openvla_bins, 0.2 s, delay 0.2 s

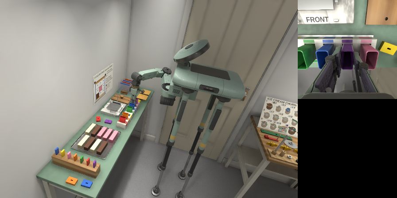R -136 23 1549, -14 84 53, 27 -48 83, 25. Base. Camera 947, 14 -84 -53

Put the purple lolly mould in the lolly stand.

128 128 128 128 128 128 81 128 128 128
